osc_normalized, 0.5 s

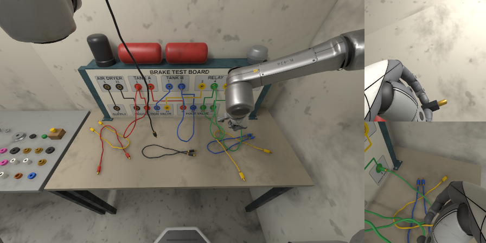R 556 -197 242, 43 35 -83, 0 -92 -39, 12, tips 16 31 123, 18 71 124, 7 47 80, -11 44 71. L 584 183 722, 86 -47 22, -50 -85 14, 1, tips 18 -39 122, 20 -62 123, 7 -49 67, -11 -46 60. Base. Head -1 47. Camera 136 1 704, 68 -1 -73, -1 -100 0

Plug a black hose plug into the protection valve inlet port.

[-0.002, 0.008, 0.002, 0.000, 0.000, 0.000, 0.77, 0.000, 0.000, 0.000, 0.000, 0.000, 0.000, 0.000, 0.000, 0.000, 0.000, 0.000, 0.000, -0.002, 0.011, 0.000, 0.000, 0.000, 0.000, 1.00, 0.000, 0.000, 0.000, 0.000, 0.000, 0.000, 0.000, 0.000, 0.000, 0.000, 0.000, 0.000, 0.207, 0.611, -0.004, 0.000, 0.000]
